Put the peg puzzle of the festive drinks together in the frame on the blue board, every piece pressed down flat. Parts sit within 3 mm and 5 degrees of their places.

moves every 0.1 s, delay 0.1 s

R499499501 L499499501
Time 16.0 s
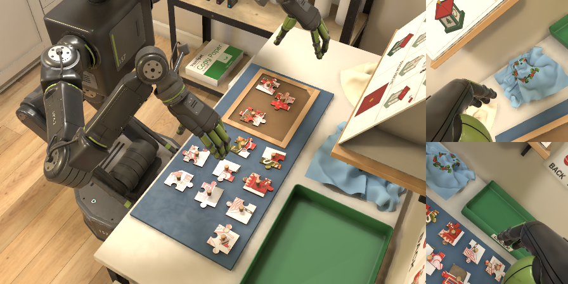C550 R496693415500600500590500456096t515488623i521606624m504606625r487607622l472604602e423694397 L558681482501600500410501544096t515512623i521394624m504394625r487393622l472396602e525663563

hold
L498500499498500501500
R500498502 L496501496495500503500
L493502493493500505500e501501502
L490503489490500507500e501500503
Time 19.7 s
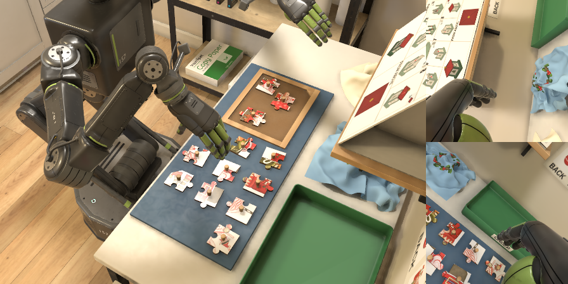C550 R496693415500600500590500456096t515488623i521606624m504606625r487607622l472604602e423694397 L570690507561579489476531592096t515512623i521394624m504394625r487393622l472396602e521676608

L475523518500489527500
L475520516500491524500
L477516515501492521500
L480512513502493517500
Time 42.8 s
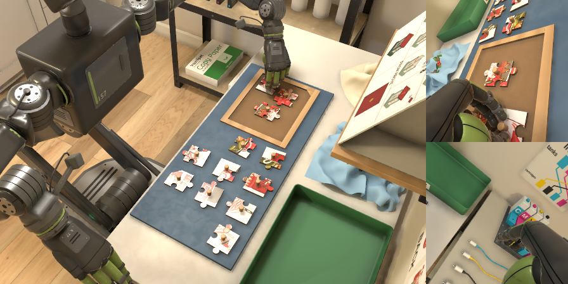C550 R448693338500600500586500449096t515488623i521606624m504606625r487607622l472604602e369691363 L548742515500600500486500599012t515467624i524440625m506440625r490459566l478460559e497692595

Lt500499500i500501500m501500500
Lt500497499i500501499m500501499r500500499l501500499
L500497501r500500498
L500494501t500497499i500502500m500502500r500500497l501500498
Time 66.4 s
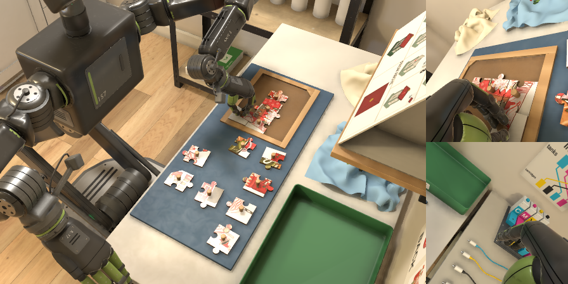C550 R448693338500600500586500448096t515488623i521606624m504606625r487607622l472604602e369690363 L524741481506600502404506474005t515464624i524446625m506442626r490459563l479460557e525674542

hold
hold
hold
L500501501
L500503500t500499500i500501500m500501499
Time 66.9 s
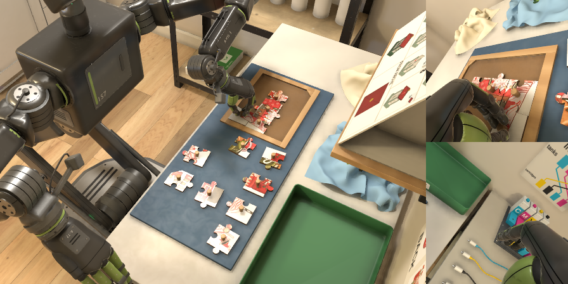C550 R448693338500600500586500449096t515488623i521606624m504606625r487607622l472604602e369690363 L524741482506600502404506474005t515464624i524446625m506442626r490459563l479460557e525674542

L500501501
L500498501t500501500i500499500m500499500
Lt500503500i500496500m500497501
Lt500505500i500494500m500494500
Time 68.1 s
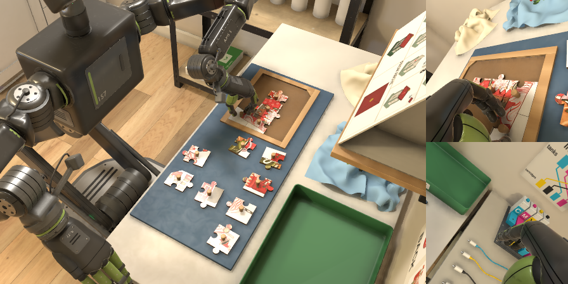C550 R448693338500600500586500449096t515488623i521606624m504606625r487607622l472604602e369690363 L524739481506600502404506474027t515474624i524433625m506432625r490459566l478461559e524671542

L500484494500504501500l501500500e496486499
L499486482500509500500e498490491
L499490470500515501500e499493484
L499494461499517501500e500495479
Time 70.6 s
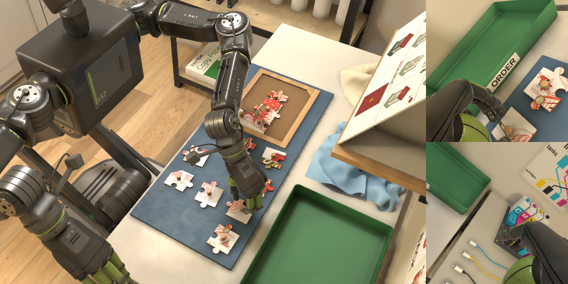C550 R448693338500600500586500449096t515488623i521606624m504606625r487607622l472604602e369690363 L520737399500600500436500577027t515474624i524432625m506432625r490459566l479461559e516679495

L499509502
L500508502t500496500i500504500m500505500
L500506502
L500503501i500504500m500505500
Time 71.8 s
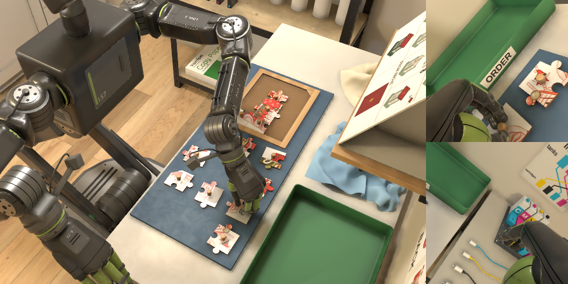C550 R448693338500600500586500449096t515488623i521606624m504606625r487607622l472604602e369690363 L520741399500600500436500577007t515465624i524443626m506444626r490459566l479461560e517681494

L500490502r500500498l500499498
L499488502t500497499i499502499m500504499
L499488501m500502500r500500498
L499489501l500500499
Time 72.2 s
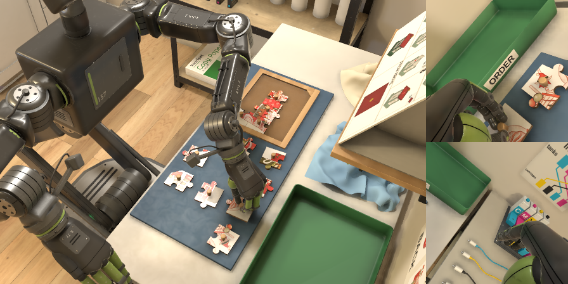C550 R448693338500600500586500449096t515488623i521606624m504606625r487607622l472604602e369690363 L520737400500600500436500577006t515465624i523443625m507445625r490459564l479460558e517679495

L500493501i500502500
Lr500500499
hold
hold
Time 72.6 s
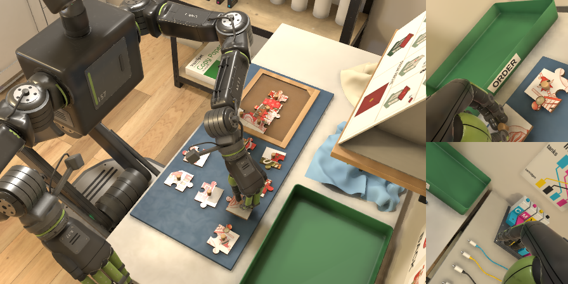C550 R448693338500600500586500448096t515488623i521606624m504606625r487607622l472604602e369690363 L520735399500600500436500577006t515465624i524443625m507445626r490459563l478460557e517678495

L501496504
L503493509
L507491520e507492518
L512491532499501500500e511490528
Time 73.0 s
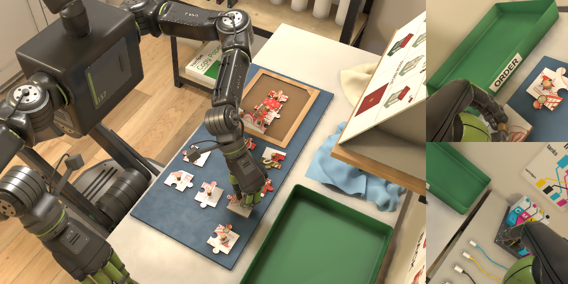C550 R448693338500600500586500449096t515488623i521606624m504606625r487607622l472604602e369690363 L521734401500600500436500577006t515465624i524444625m507445626r490459563l478460557e517678497

L517493540
L519494545
L519496547500501500500
L519498546
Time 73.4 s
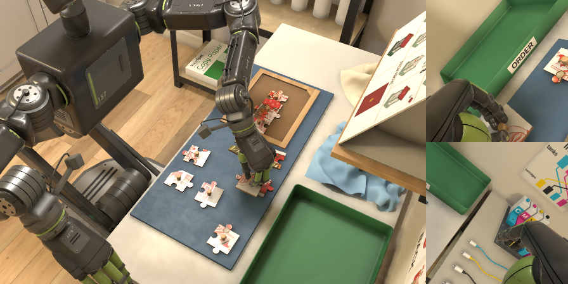C550 R448693338500600500586500449096t515488623i521606624m504606625r487607622l472604602e369690363 L529731419500600499437501577006t515465624i524444625m507445626r490459563l478460557e524675518

L519499546500501500500e505500546
L519499546e502500546
L519498547499501500500e499502547
L519499547e496503547
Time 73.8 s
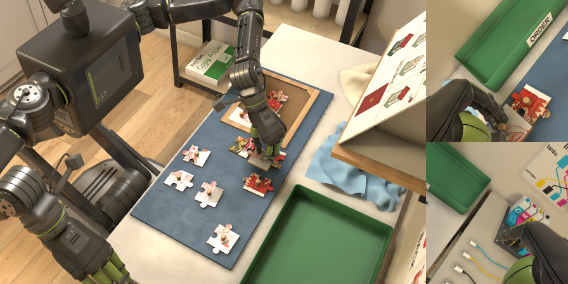C550 R448693338500600500586500448096t515488623i521606624m504606625r487607622l472604602e369690363 L537731439501600498438502578006t515465624i524444625m507445626r490459563l478460557e526676539

L519500547
L518501545500501500500
L517505541
L515508535500501500500
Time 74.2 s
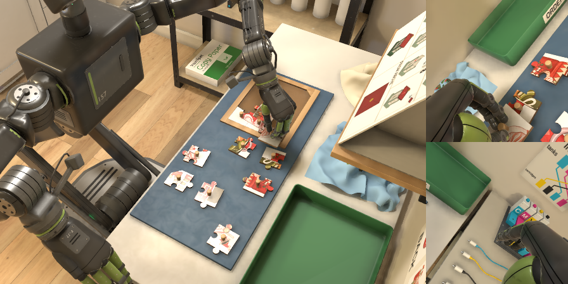C550 R448693338500600500586500448096t515488623i521606624m504606625r487607622l472604602e369691363 L545732456501600497439503579006t515465624i524444625m507445626r490459563l478460557e523678554

L509511524
L504511513499501500500
L502509505
L500506502
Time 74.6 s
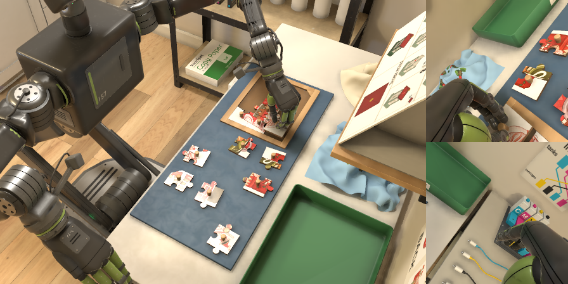C550 R448693338500600500586500448096t515488623i521606624m504606625r487607622l472604602e369691363 L550737467501600496440503580005t515465624i524444625m507445626r490459563l478460557e521683564

L500502501
hold
hold
L499499501
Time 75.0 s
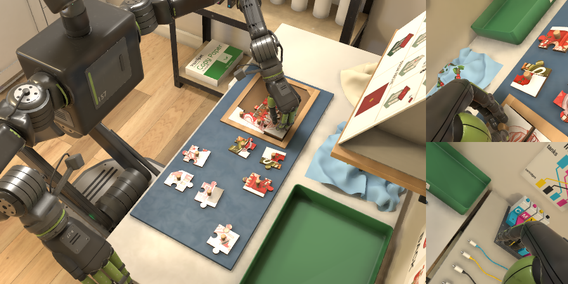C550 R448693338500600500586500449096t515488623i521606624m504606625r487607622l472604602e369691363 L550738467501600496440503580005t515465624i524444625m507445626r490459563l478460557e521683564

hold
L500501501
L500503501499499499500
L500504501
L499503501
L499502501
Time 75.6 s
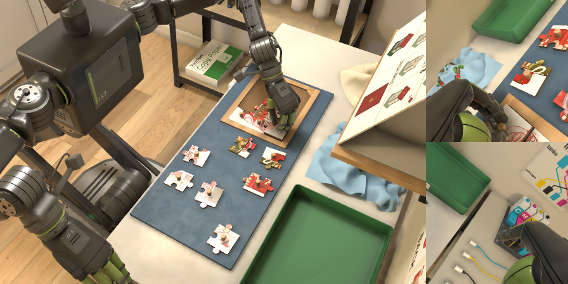C550 R448693338500600500586500449096t515488623i521606624m504606625r487607622l472604602e369691363 L550740467501600496439504579005t515465624i524444625m507445626r490459563l478460557e521684564

L499501501
L500501500
hold
L500500501
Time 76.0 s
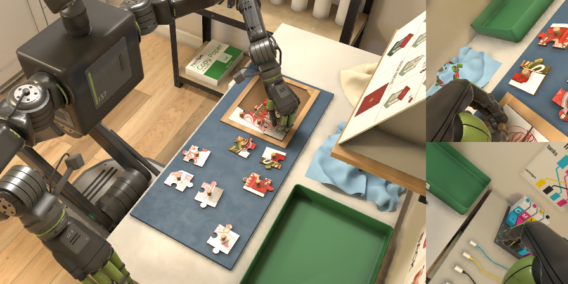C550 R448693338500600500586500449096t515488623i521606624m504606625r487607622l472604602e369691363 L550741467501600496439504579005t515465624i524444625m507445626r490459563l478460557e521684564

Le500497499
L500500502
L499500501
hold
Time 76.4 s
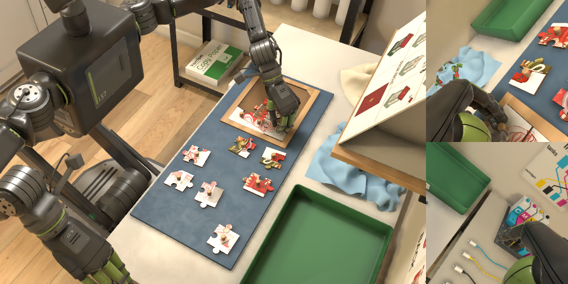C550 R448693338500600500586500448096t515488623i521606624m504606625r487607622l472604602e369690363 L550741467502600495439505579005t515465624i524444625m507445626r490459563l478460557e521684564

hold
hold
L500501501
L500502501t500498500i500501500
L500500501t500499500m500501500
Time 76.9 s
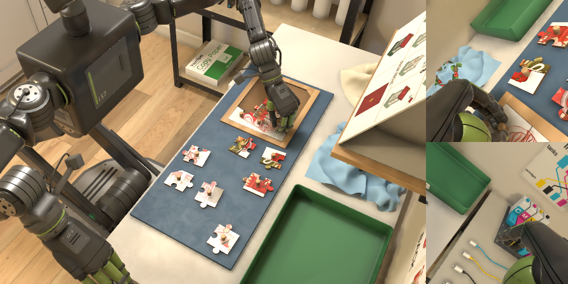C550 R448693338500600500586500448096t515488623i521606624m504606625r487607622l472604602e369690363 L550742467501600495439505579005t515465624i524444625m507445626r490459563l478460557e521684564

L499498501t500501500i500499500m500499500
Lt500503500i500497500m500496500
Lt500505500i500494500m500494500
Lt500510500i500489500m500487500r500500502l500500501
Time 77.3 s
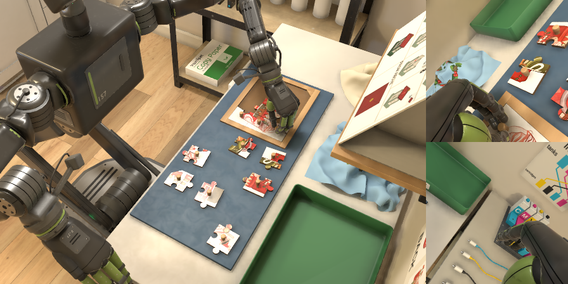C550 R448693338500600500586500448096t515488623i521606624m504606625r487607622l472604602e369690363 L550741467501600496439504579009t515467624i524442626m507443626r490459563l478460557e521684564

Lt500506500i500492500m500490500l500500502
Lm500494500r500500502
Lr500500502
L500498501l501500501
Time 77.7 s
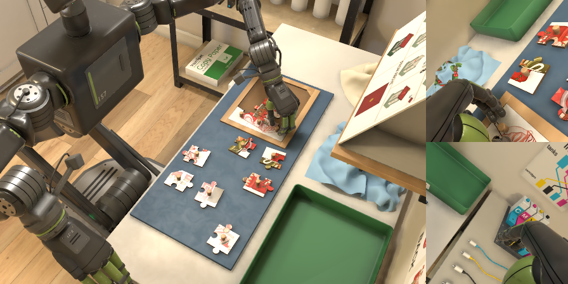C550 R448693338500600500586500448096t515488623i521606624m504606625r487607622l472604602e369690363 L550741467501600495439504579026t515474624i524433626m507432626r490459565l478460559e521684564

L500493501
L500488500
L498485498500501500500
L496485493500502500500
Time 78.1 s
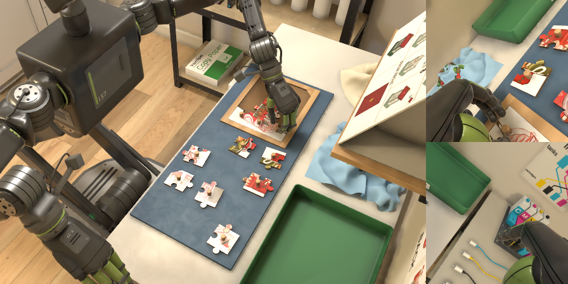C550 R448693338500600500586500449096t515488623i521606624m504606625r487607622l472604602e369690363 L550738467501600496439504579026t515474625i524433626m507432626r490459566l479461559e521683564

L491487482500504500500
L486490471501506500500
L482493462501507501500e510491465
L479496457501507501500e509490461
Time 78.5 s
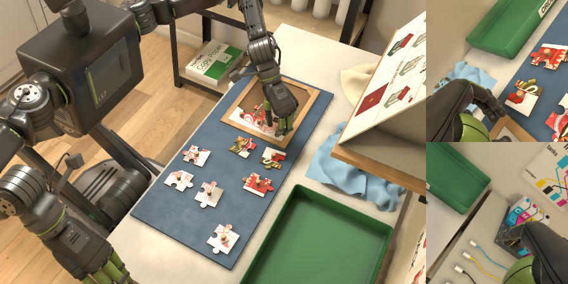C550 R448693338500600500586500448096t515488623i521606624m504606625r487607622l472604602e369690363 L545733457501600496445504583026t515474625i524433626m507432626r490459566l479461559e523681557

L478498455500507500500
L478499455500507500500
L479499456500507500500
L479499456500507500500e501499456
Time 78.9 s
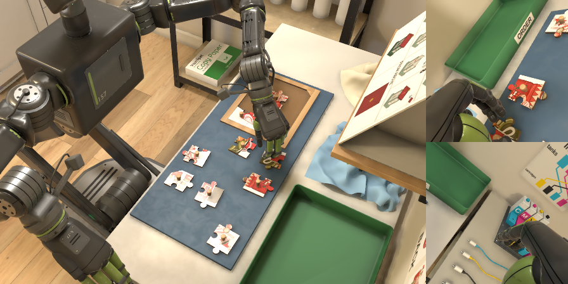C550 R448693338500600500586500449096t515488623i521606624m504606625r487607622l472604602e369690363 L535733435500600498456502590026t515474625i524433626m507432626r490459566l479461559e526678534

L479499456500507499500e498498457
L478499456500507499500e495499455
L478499456500507500500e492500454
L479498455500507500500
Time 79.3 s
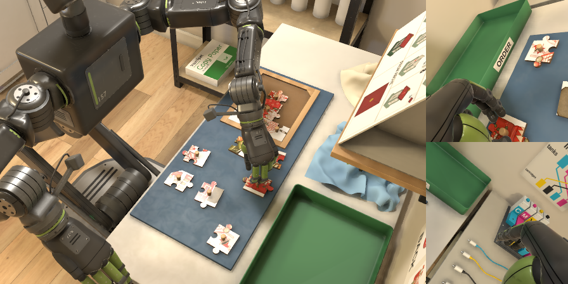C550 R448693338500600500586500448096t515488623i521606624m504606625r487607622l472604602e369690363 L525733415500600499465501594026t515474625i524433626m507432626r490459566l479461559e524677515

L479499456500507500500
L479501456500507500500
L479502456499507500500
L479504457499507500500
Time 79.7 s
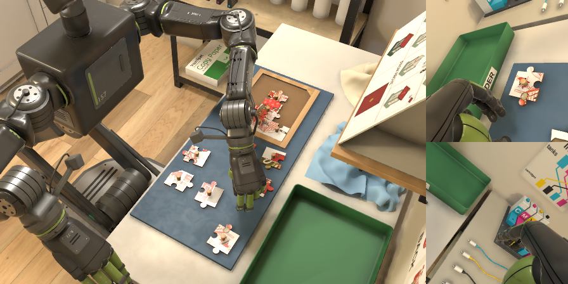C550 R448693338500600500586500448096t515488623i521606624m504606625r487607622l472604602e369690363 L516734395499600500476500597026t515474625i524433626m507432626r490459566l479461559e517681495

L481505461500506499500
L484507467500506499500
L489506479499505499500
L495503490
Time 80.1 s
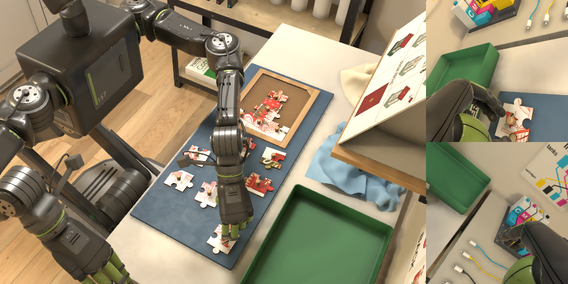C550 R448693337500600500586500448096t515488623i521606624m504606625r487607622l472604602e369690363 L508737380500600501485499599026t515474625i524433626m507432626r490459566l479461559e508686481

L499500498499501500500
hold
hold
hold
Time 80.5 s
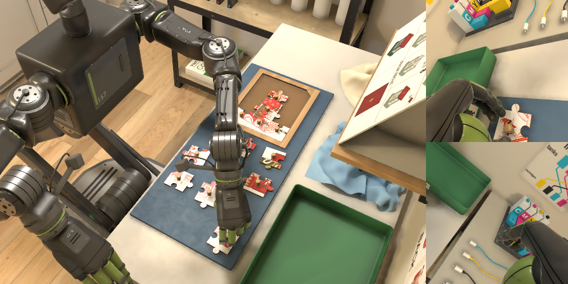C550 R448693338500600500586500449096t515488623i521606624m504606625r487607622l472604602e369690363 L508737379500600500486500599026t515474625i524433626m507432626r490459566l479461559e507687480

L499502501
L499505501
L499507501
L499507501t500495500i500506500m500506500
L499505501
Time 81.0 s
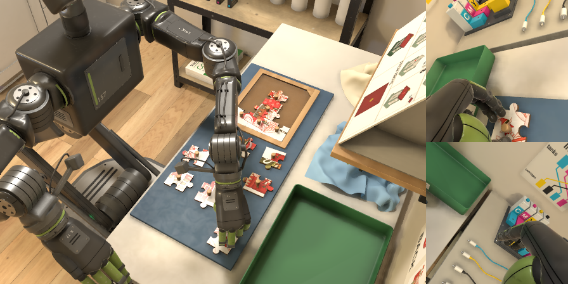C550 R448693338500600500586500448096t515488623i521606624m504606625r487607622l472604602e369690363 L508740379500600500486500599026t515473625i524433626m507433626r490459566l479461559e507689480

L499503501t500495500i500506500m500506500
Lt500495500i500506500m500506500
L500499502t500495500i500506500m500506500
Lt500495500
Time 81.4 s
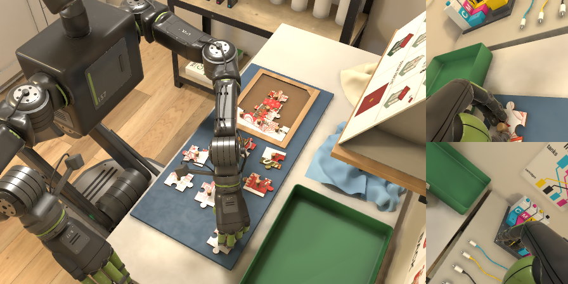C550 R448693338500600500586500449096t515488623i521606624m504606625r487607622l472604602e369690363 L508742379500600500486500599012t515467625i524441626m507441626r490459566l479461559e507690480

Lt500499499m500502499
Lt500497499i499502499m500502499r500500499l500500499
Lt500496499i499503499m500503499r500500498l500500498
L500496501r500500497
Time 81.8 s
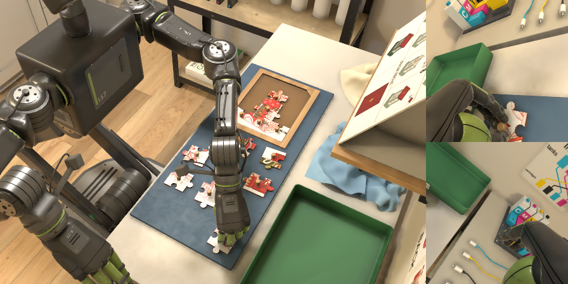C550 R448693338500600500586500449096t515488623i521606624m504606625r487607622l472604602e369690363 L508742379500600500486500599007t515465624i524444626m507444625r490459566l479461559e507690480

L500493501l500500498
L499490501
L499488502
L499488502
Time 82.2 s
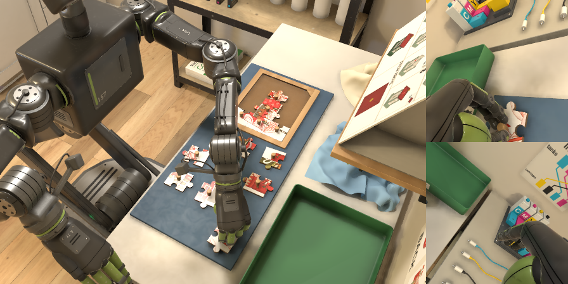C550 R448693338500600500586500449096t515488623i521606624m504606625r487607622l472604602e369690363 L508739379500600500486500599006t515465625i524444626m507444626r490460563l478460557e507688480

L500489502
L500493501
hold
hold
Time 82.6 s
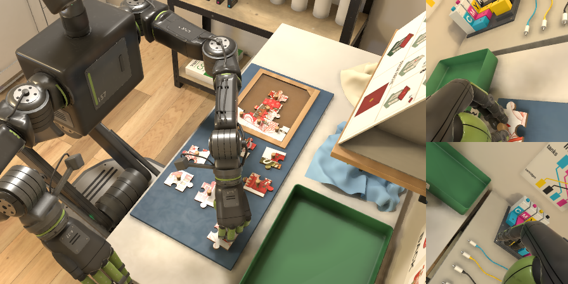C550 R448693338500600500586500449096t515488623i521606624m504606625r487607622l472604602e369690363 L508736379500600500486500599006t515465625i524444626m507444626r490460563l478460557e507687480

hold
L501496505
L503493510
L509491521
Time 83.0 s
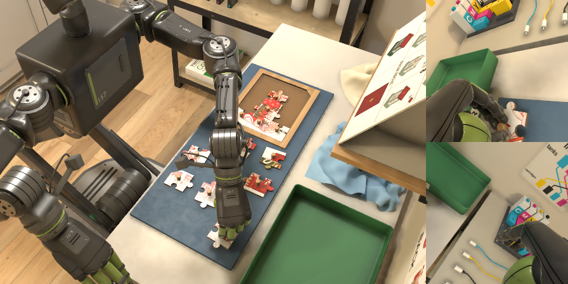C550 R448693338500600500586500448096t515488623i521606624m504606625r487607622l472604602e369690363 L509734381500600500486500599006t515465625i524444626m507444626r490460563l478460557e508686482

L514491532500499500500
L519492541
L521493546
L522496548e521497545
